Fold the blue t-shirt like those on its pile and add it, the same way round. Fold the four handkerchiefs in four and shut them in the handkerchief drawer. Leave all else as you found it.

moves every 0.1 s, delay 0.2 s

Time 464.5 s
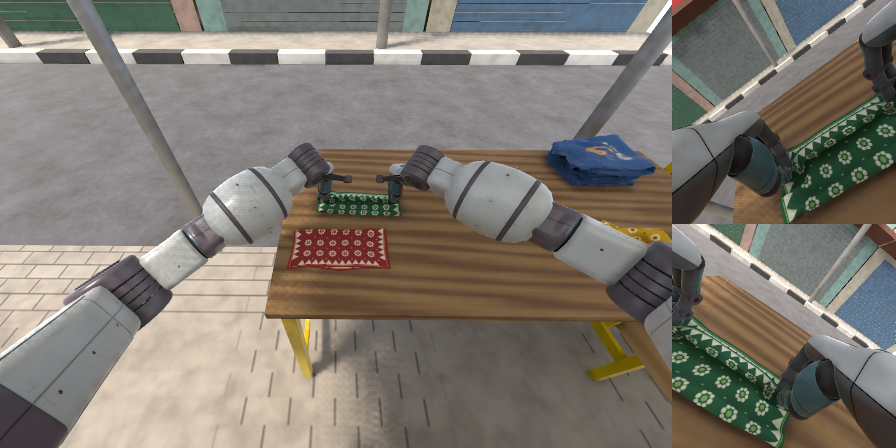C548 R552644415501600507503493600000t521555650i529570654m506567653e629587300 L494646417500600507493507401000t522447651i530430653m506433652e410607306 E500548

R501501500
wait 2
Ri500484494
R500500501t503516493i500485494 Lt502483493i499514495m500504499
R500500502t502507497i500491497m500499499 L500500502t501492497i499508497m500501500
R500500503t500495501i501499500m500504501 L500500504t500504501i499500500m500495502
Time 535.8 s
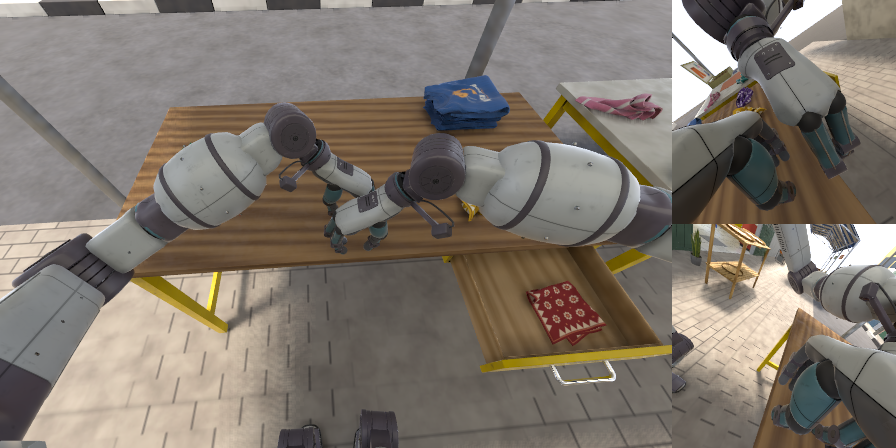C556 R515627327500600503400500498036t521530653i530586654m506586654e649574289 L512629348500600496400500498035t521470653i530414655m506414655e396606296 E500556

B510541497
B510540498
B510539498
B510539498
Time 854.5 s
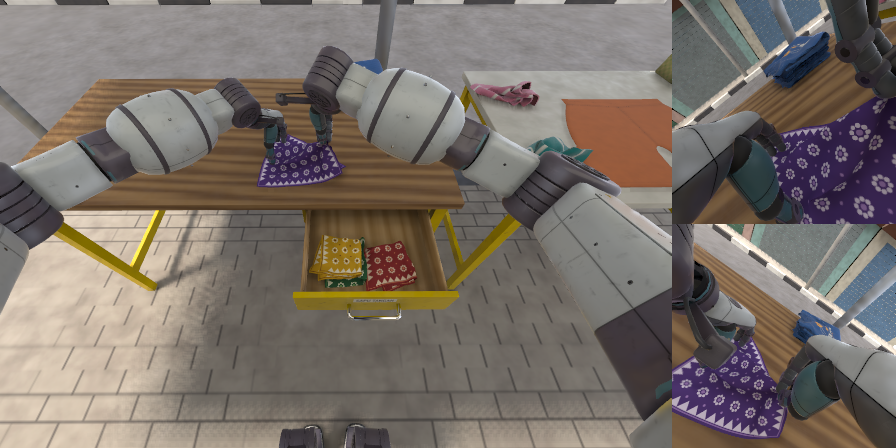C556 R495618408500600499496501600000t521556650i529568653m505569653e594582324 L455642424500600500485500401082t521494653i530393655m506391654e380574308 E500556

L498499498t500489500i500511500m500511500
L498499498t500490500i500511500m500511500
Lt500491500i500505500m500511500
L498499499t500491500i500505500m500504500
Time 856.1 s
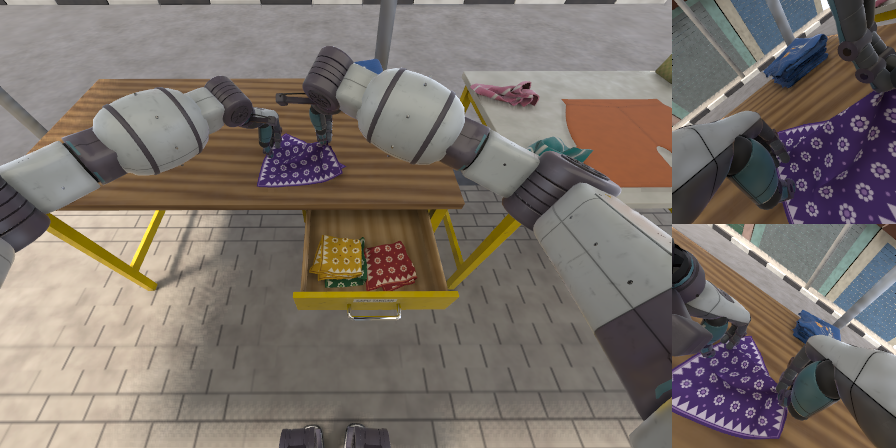C556 R495618408500600499496501600000t521556650i529568653m505569653e594582324 L452641422501600499482499402030t522467653i530417654m505416654e377573306 E500556

L500503500
hold
L500503500
L500502500
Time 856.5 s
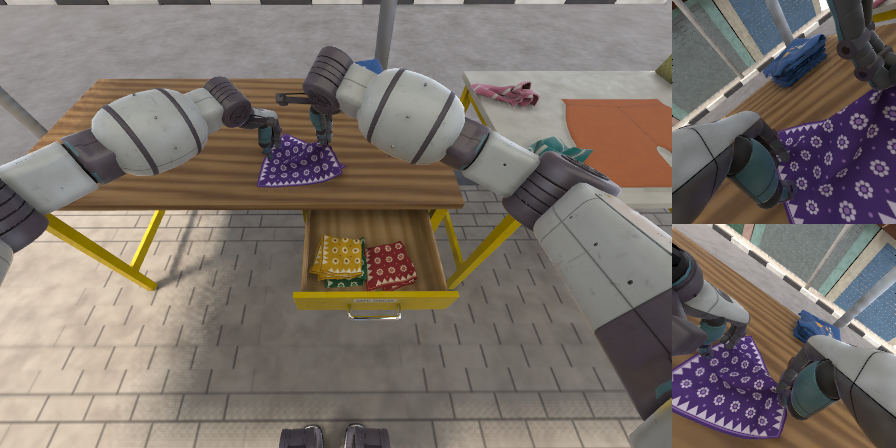C556 R495618408500600499496501600000t521556650i529568653m505569653e594582324 L452641422501600499482499402032t521468653i530416654m506416655e377573305 E500556

hold
hold
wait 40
L500504500
L501508500501499501500
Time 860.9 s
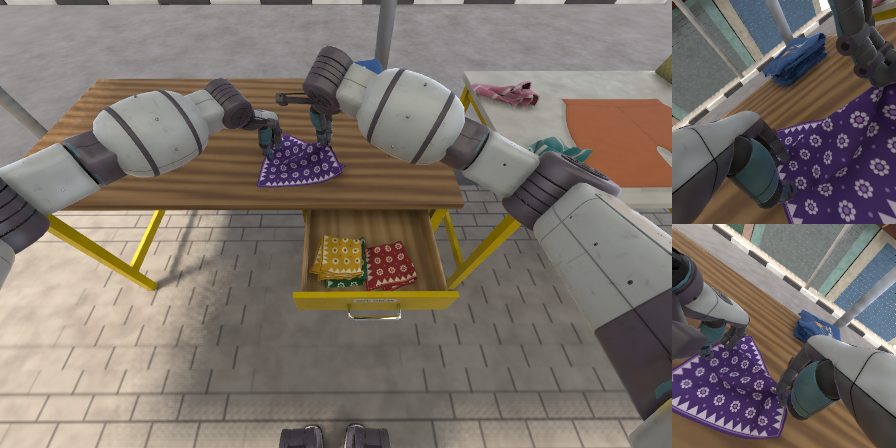C556 R495618408500600499496501600000t521557650i529568653m505569653e594582324 L452642422501600499482499402032t521468653i530416654m506416655e377574305 E500556

L501510499
L501509499
hold
L500502500
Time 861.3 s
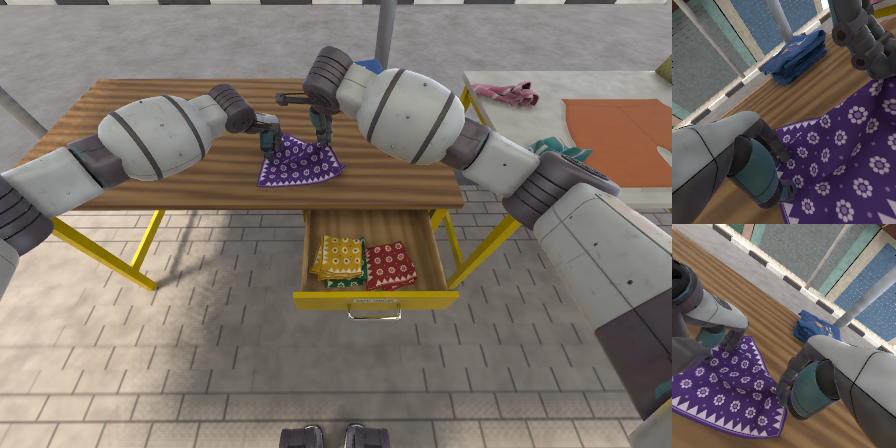C556 R495619408500600499496501600000t521557650i529568653m505569653e594582324 L452645422500600500483500402032t521468653i530416654m506416655e377575305 E500556

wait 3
L500501500
L500502500
L500503500
L500504500
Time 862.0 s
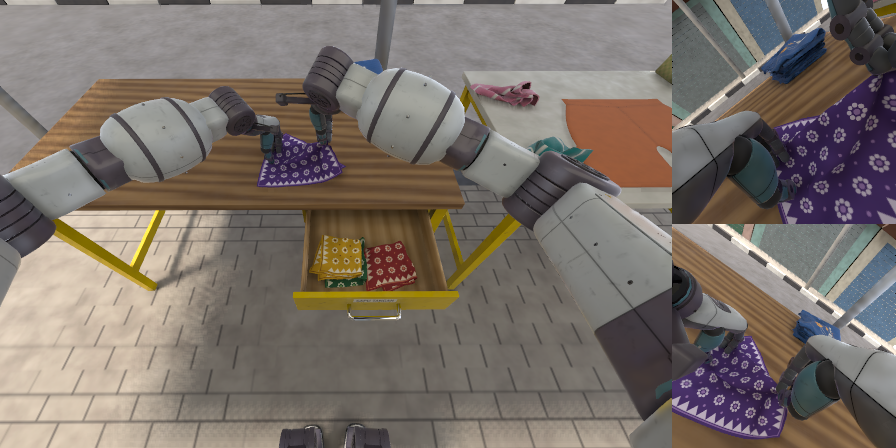C556 R495618408500600499496501600000t521557650i529568653m505569653e594582324 L452646422500600500482500402032t521468653i530416654m506416655e377576305 E500556

L500504500
hold
Lt500501500
hold
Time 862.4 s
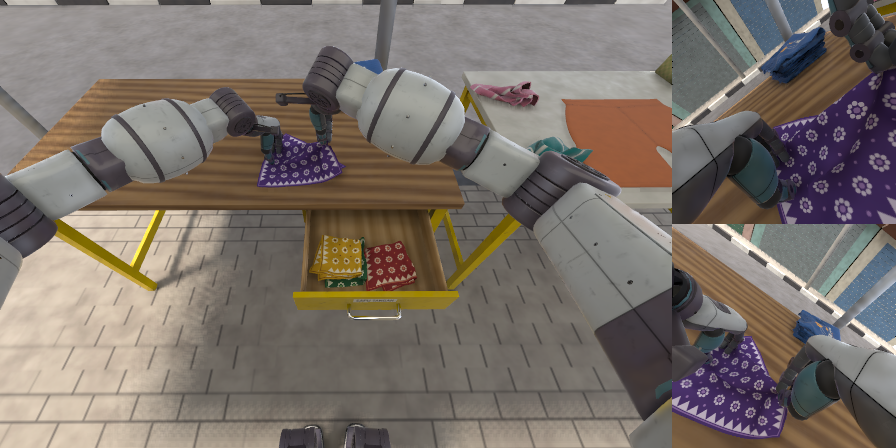C555 R495618408500600499496501600000t521557649i529568653m505569653e594582324 L452646422500600500483500402031t521468653i530416654m506416655e378576305 E500556

hold
hold
hold
hold
Lm500499500
hold
hold
L500504500
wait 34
L501504500500500502500m500500501
L501505500500500503500
Lt499500500
hold
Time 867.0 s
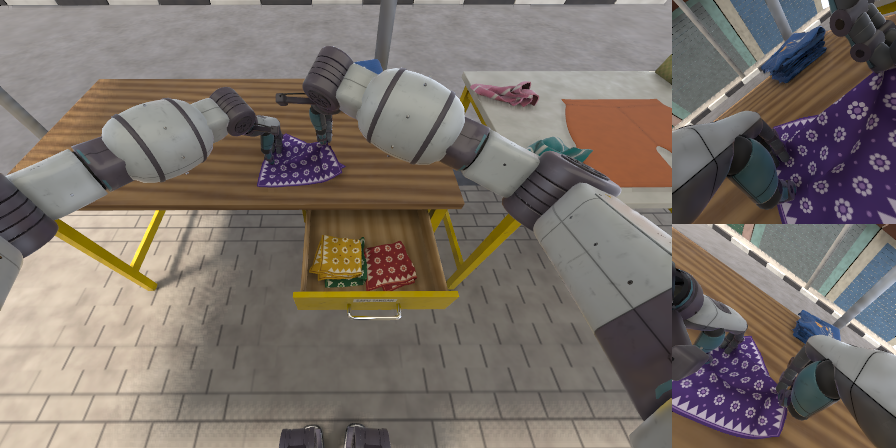C555 R495618408500600499496501600000t521557649i529568653m505568653e594582324 L452646422499600500483499402032t521468653i530416654m506416654e378576306 E500556

Li500499501m500499500
hold
Li500498501
Lm500499500
Li501497500
Lt501500500
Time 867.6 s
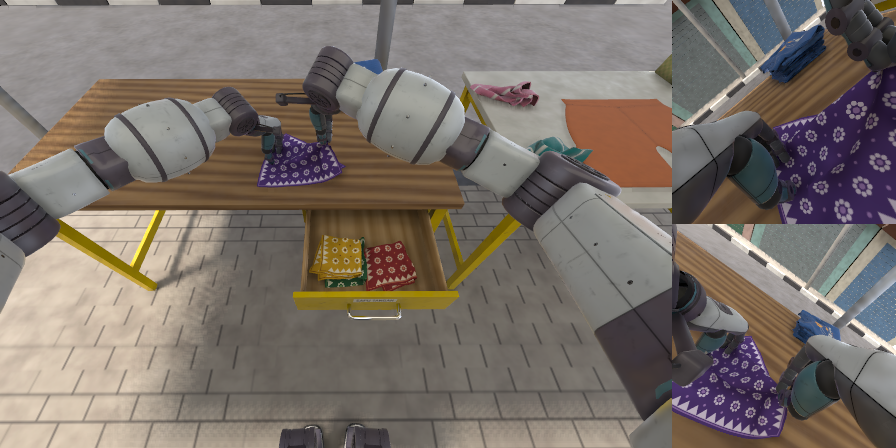C555 R495618408500600499496501600000t521557649i529568653m505568653e594582324 L452646422497600500483500402032t521469653i530417655m506416655e378576306 E500556

hold
Li500497501
hold
Lm500501500
hold
hold
hold
Li500496501m500499500
hold
hold
hold
hold
hold
hold
Li500495501
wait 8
Li500494501
hold
hold
hold
hold
hold
hold
Lt501501500
hold
hold
hold
Lt500499500i500499500
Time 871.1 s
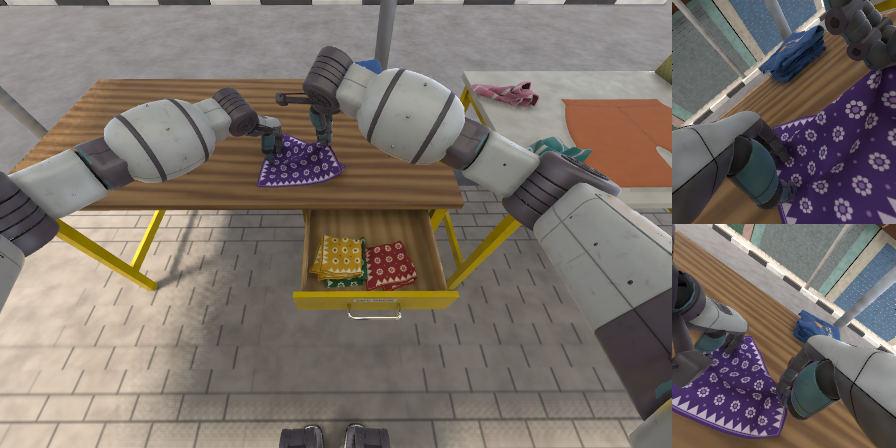C555 R495618408500600499496501600000t521557649i529568653m505568653e594582324 L452646422498600500482500402033t522469653i530416655m506415655e378576306 E500556

L500505500t500495499i500503499m500502499
Lt501488498i500507499m500504499
L500505499500500500500t501481495i500512497m500506498
L500505499501500500500t502478493i500516496m500508498
L499504498t501483494i500514496m500507498
L499503499t501489497m500506499
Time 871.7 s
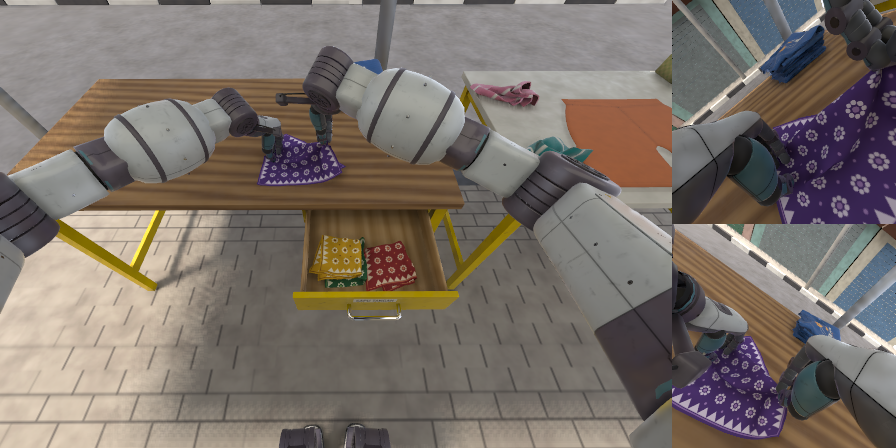C556 R495618408500600499496501600000t521557649i529568653m505568653e594582324 L452647422498600501482500402013t523455650i530423653m506420653e378576305 E500556

L500503499i500506499
L500504499501500500500t501492498i500508498m500504500
hold
L500505499i499508498m500504500
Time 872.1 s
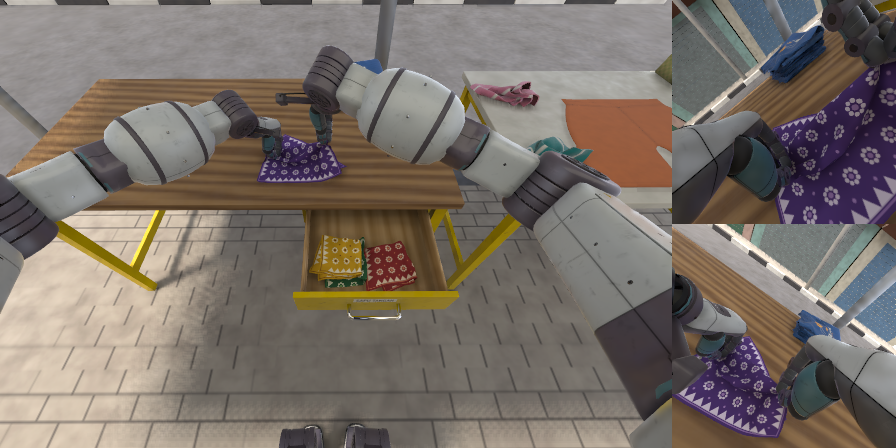C556 R495618408500600499496501600000t521557649i529568653m505568653e594582324 L452647422498600502483501402000t523446648i530430652m506427652e378577305 E500556

L500505499500500500500t500494499
Lt501493498i499509498m500502500
L499506498501500500500m500502500
Lt501490496i500511496m500503499
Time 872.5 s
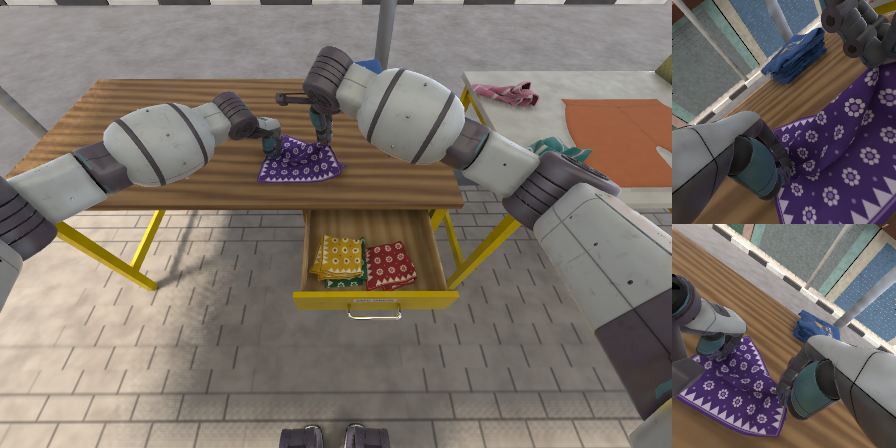C555 R495618408500600499496501600000t521557649i529568653m505568653e594582324 L452647422498600503483503402000t522445649i529431652m506431652e377577305 E500556

Li500511496
L499506499500500501500t502488495i500513495m500503499
L499505498t502487495m501504499
hold
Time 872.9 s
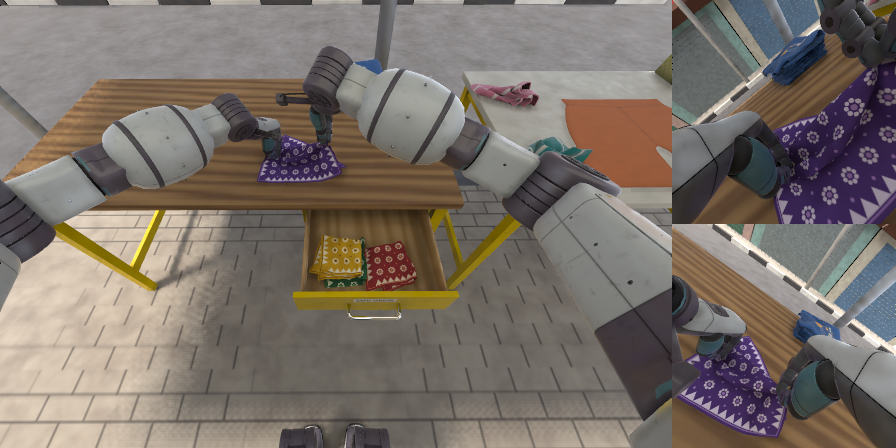C555 R495618408500600499496501600000t521557649i529568653m505568653e594582324 L452647422498600505483505402000t522444649i530431653m506432652e377577304 E500556

Li499514495
L499506499t502487495m500504498
hold
Rt503515494 L499506499i500514494m500505498
Lt502486494i500515494
L499505499
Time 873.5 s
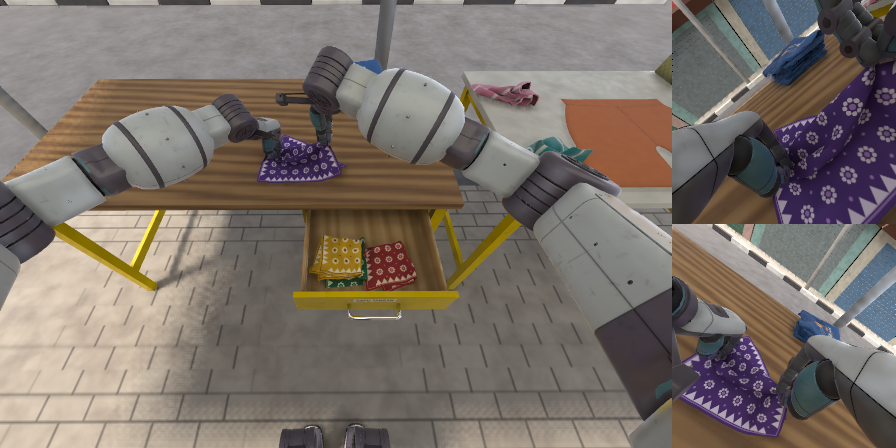C555 R495618408500600499496501600000t521557649i529568653m505569653e594582324 L452647422498600505483505402000t522444649i529432653m506433652e376577304 E500556

L499505499
Rt503515493i500486494
L499505499500500500500
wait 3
L499505499
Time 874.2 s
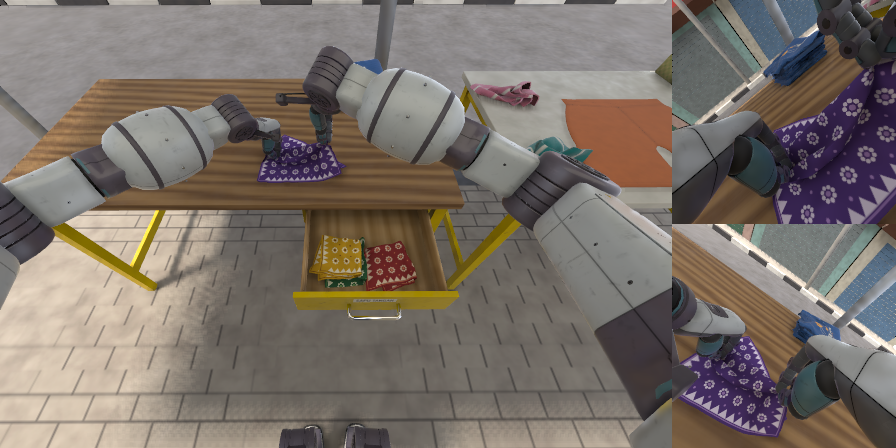C555 R495618408500600499496501600000t521557649i531568653m505569653e594582324 L452647422498600506483506402000t522444649i529432653m506433653e376578303 E500556

hold
hold
hold
L499499500498500500500
L499497499497500500500
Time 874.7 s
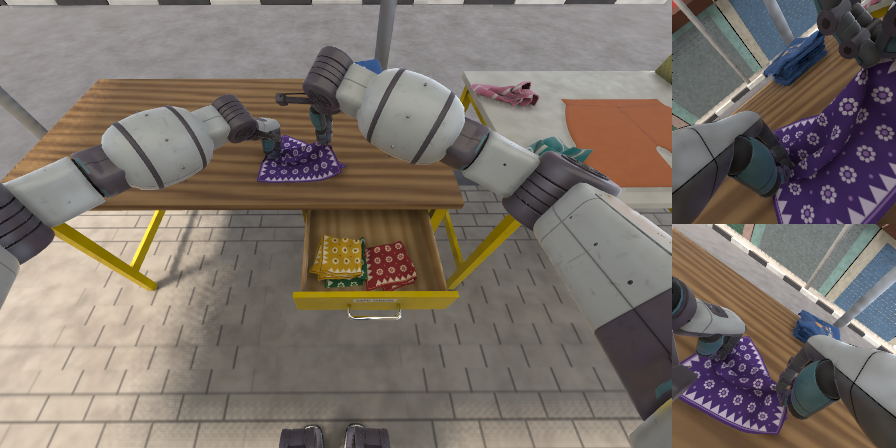C556 R495618408500600499496501600000t521558649i531568653m505569653e594582324 L452647421498600506483506402000t522444649i529432653m506433653e376578303 E500556

L499494499497500499500
L500492499497500499500
L500490499497500499500
L500491500
